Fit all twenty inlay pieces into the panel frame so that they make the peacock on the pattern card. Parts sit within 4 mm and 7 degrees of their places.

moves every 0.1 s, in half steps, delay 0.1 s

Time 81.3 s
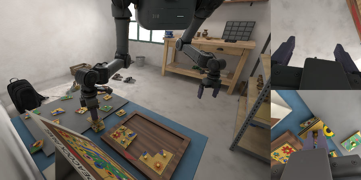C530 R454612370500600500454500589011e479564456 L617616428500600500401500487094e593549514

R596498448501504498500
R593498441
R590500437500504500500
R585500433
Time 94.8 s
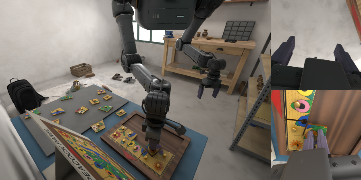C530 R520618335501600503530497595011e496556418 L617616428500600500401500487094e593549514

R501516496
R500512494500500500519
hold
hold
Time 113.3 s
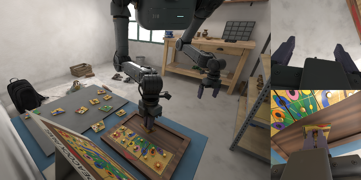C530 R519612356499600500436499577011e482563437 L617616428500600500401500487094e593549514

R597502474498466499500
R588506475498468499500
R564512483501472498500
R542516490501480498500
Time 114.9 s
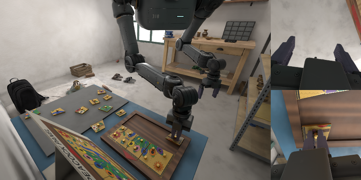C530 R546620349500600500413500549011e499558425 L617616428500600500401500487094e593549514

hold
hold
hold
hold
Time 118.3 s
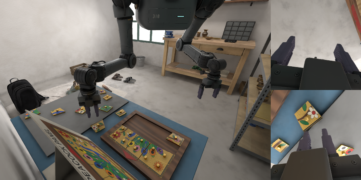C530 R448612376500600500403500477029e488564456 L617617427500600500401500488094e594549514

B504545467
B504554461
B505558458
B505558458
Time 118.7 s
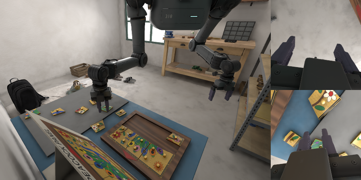C530 R461612387500600500401500488029e506564462 L635617420500600500400500498094e617549509

B505555461
B504549465
B503539472
B502526480
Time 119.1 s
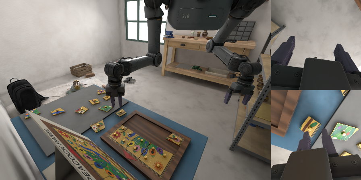C530 R476612398501600500400501500029e531564467 L653616410500600500401500510094e646549500

B501512490
hold
hold
hold
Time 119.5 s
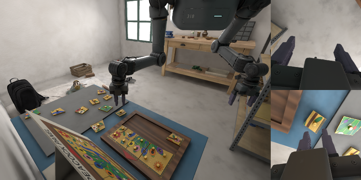C530 R479612400500600500400500502029e538564468 L655616407500600500401500513094e655549497

hold
hold
hold
R501514492
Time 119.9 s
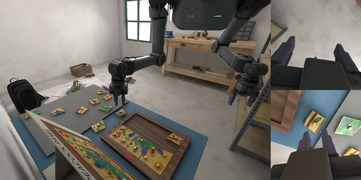C530 R479612400500600500400500502029e537564468 L655616408500600500401500513094e654549497

R506528485
R505540487
R503546493
R501538498
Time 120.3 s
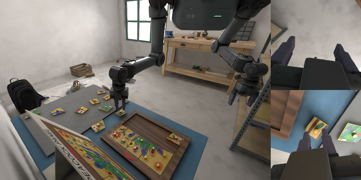C530 R479619397500600501400500502029e536564468 L656616407500600500401500513094e654549497

R500526500
R500514500
hold
hold
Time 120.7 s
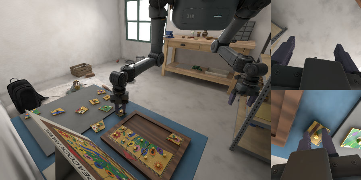C530 R479624397500600500400500502029e535564468 L655616407500600500401500513094e654549497

R500500500499500502471
hold
hold
hold
hold
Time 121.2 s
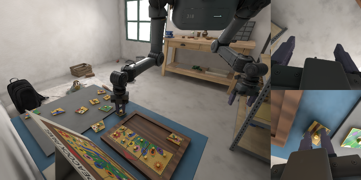C530 R480624397500600500400500502017e535564469 L655616408500600500401500513094e654549497

hold
hold
hold
R500488500
R503474499500502500500
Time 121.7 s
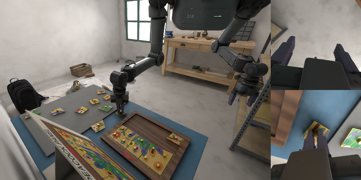C530 R480624397500600500400500502011e535564469 L655616408500600500401500513094e654549497

R507464494500510500500
R515460488501518498500
R529464481501526498500
R540470472500532500500
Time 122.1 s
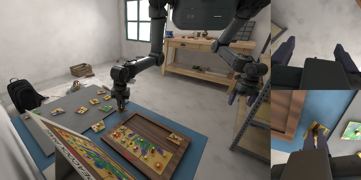C530 R482616395500600500401500513011e536564468 L655616408500600500401500513094e654549497

R546478468500534500500
R549486467500534500500
R549492465500536500500
R549496465500536500500
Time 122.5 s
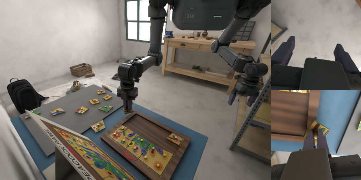C530 R492612388500600500408500538011e533564469 L655616408500600500401500513094e654549497

R552498464498534499500
R552500464498534499500
R552500464501534498500
R550500463501534498500
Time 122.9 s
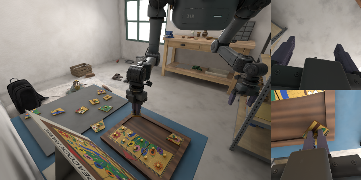C530 R504611380500600500421500562011e530564467 L656616408500600500401500513094e654549497

R549498465500534500500
R551498466500536500500
R549500465500536500500
R550500463498534499500
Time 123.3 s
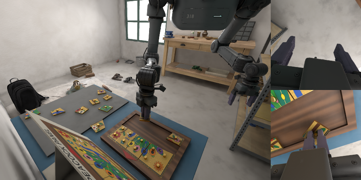C530 R515611372500600500441500581011e527564462 L655616408500600500401500513094e655549497

R552500464498534499500
R551500466500534500500
R549502467500534500500
R546504468500534500500
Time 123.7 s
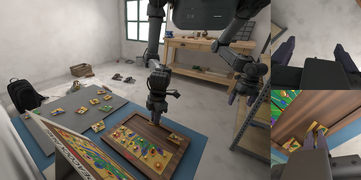C530 R526612364500600500464500593011e526563454 L656616408500600500401500513094e655549497

R540506472500534500500
R532506476498534499500
R523510483498530499500
R512512492500522500500
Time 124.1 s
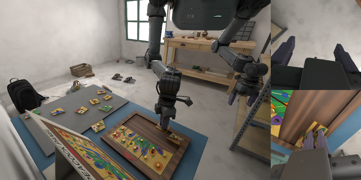C530 R534613358500600499490501600011e528562447 L656616407500600500401500513094e655549497

R505508498
R503502499500502500500
R500500500
hold
hold
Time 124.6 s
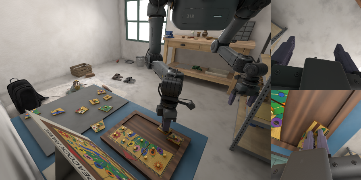C530 R535615357500600500497500600011e529562445 L655616408500600500401500513094e654549497

hold
R500510500
R500520500
R499524502
R500522500
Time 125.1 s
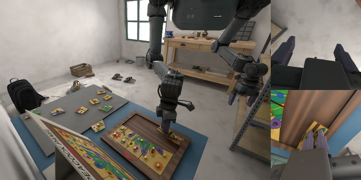C530 R535617357500600500497500600011e530562445 L655616407500600500401500513094e654549497

R504516500
R507512498500500500518
hold
hold
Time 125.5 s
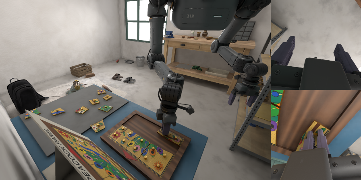C530 R536621357500600500497500600011e532562445 L655616408500600500401500513094e654549497

R500500500
hold
hold
hold
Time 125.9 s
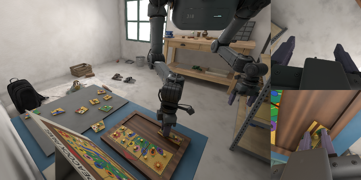C530 R536621357500600500497500600029e532562445 L655616408500600500401500513094e654549497

hold
R496476505
R486452514
R461454537500508500500
R437466560501518498500
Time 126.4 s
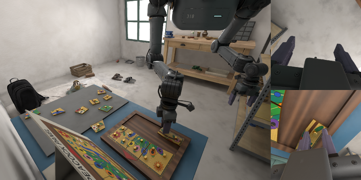C530 R535616359500600500497500600029e529562447 L656616407500600500401500513094e654549497

R424482572501524498500
R421494575502528501500
R422500573502530501500
R422500573500532500500
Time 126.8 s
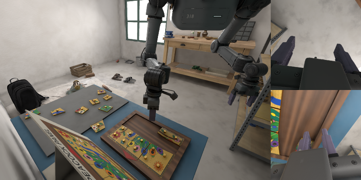C530 R520611374501600500514500599029e521563461 L655617408500600500401500513094e654549497

R423500576500532500500
R423500576502532501500
R422502573502530501500
R420502573502530501500
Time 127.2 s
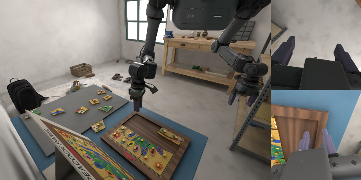C530 R502611391501600500538500592029e521563475 L655616408500600500401500513094e654549497

R422500573502532501500
R423500574501530503500
R423502574499530502500
R423500574500532500500
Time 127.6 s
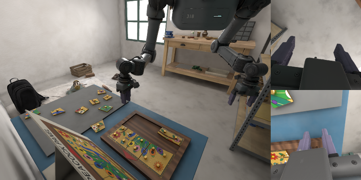C530 R485611407500600500559500581029e525562483 L655616407500600500401500513094e654549497

R422500573502532501500
R420500573502530501500
R422502573502530501500
R422502573502530501500
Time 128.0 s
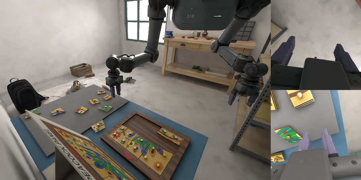C530 R468611424501600500577500564029e528562483 L655616408500600500401500513094e654549497

R422500573499532502500
R422500573499532502500
R425500570502530501500
R429500565502530501500
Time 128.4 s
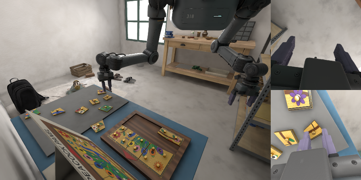C530 R450611441501600499590500544029e526563479 L655616408500600500401500513094e654549497

R444504552502526501500
R464508534502518501500
R484506515500510500500
hold
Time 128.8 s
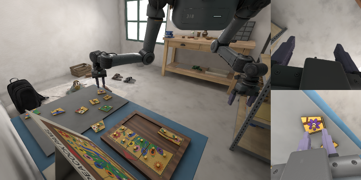C530 R438612453501600500597499526029e519562475 L655617408500600500401500513094e654549497

R500502500
hold
R500502500
R498512499
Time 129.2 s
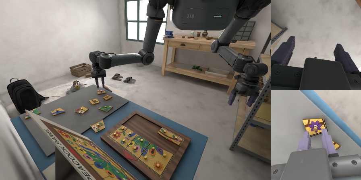C530 R438612453501600500597499524029e518562474 L655616408500600500401500513094e654549497

R498524499
R500532500
R500534500501500503500
R500528500
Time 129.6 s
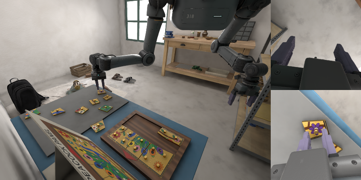C530 R437617454501600500597499524029e519563470 L655616407500600500401500513094e654549497

R502520501
R500510500
hold
hold
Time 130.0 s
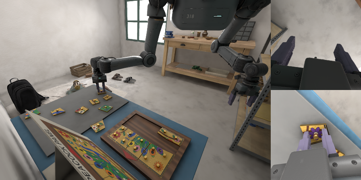C530 R438622453500600500597500524029e521563466 L656616408500600500401500513094e654549497

R500500500500500500471
hold
hold
hold
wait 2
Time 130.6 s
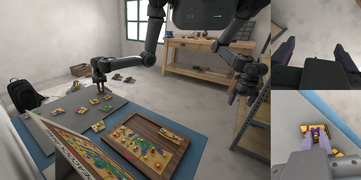C530 R437622453500600500597500524012e521563466 L655616408500600500401500513094e654549497

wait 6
R497498501
hold
hold
hold
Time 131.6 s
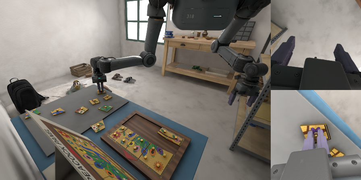C530 R437622454500600500597500524011e520563466 L655616408500600500401500513094e654549497

R500488500
R501474498500498500500
R508466490500490500500
R521464478500482500500
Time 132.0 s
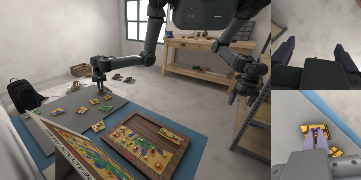C530 R437619453500600500597500525011e520563468 L656616407500600500401500513094e654549497

R534472466501472498500
R541480458499464497500
R543488454498462499500
R544494450500464500500
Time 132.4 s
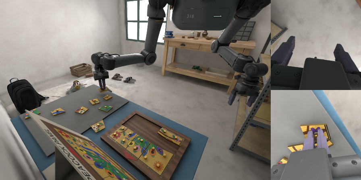C530 R444612446500600500590500544011e523563476 L655617408500600500401500513094e654549497

R546498451500464500500
R545498453498462499500
R545500453498462499500
R545500453500464500500
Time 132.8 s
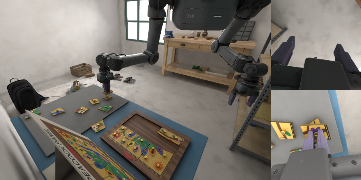C530 R454612436500600500573500568011e528563478 L656616408500600500401500513094e655549497

R543500452500464500500
R543500452500462500500
R545498453500462500500
R545498453499464497500
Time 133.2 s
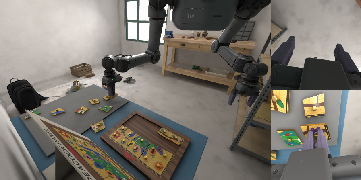C530 R464612425499600500551500586011e530563480 L655616408500600500401500513094e655549497

R543500452499464497500
R544500450500462500500
R543498452500462500500
R545498455498464499500
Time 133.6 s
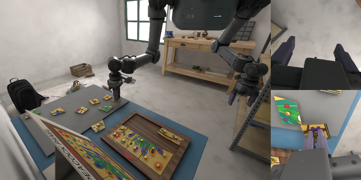C530 R474612414500600501524500597011e530563480 L656616407500600500401500513094e655549497

R545500453498464499500
R546500451500464500500
R544500450500462500500
R543498452500462500500
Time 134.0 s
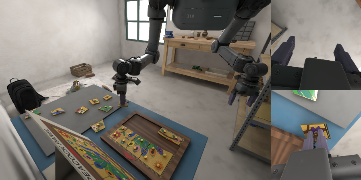C530 R484612403500600500496500600011e529563479 L656616408500600500401500513094e655549497

R545500453501464498500
R545500453499464497500
R543502452498462499500
R542504456500462500500
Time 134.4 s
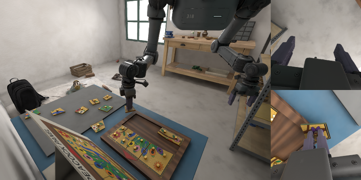C530 R494612392500600500467500594011e527563474 L655616408500600500401500513094e655549497

R535506462500464500500
R529506468498464499500
R521510478500470500500
R513514488500478500500
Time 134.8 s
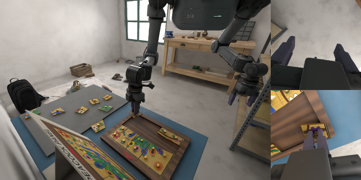C530 R502613383500600500441500581011e527564469 L655616407500600500401500513094e655549497

R504508495500488500500
R503502499
hold
hold
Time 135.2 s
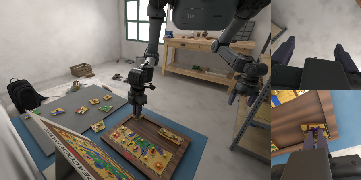C530 R503615382500600500433500574011e528564468 L655616408500600500401500513094e654549497

R502506501
R502514501497500501500
R502518501
R501520503
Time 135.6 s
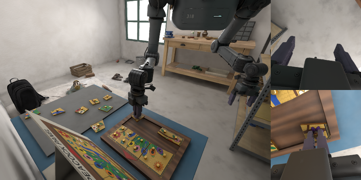C530 R504617382499600500433500574011e529564468 L655616407500600500401500513094e654549497

R500518504
R500512506500500500518
R499506504
hold
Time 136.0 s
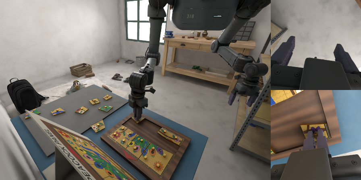C530 R504620383499600499433500574011e530564469 L655616407500600500401500513094e654549497

hold
hold
hold
hold
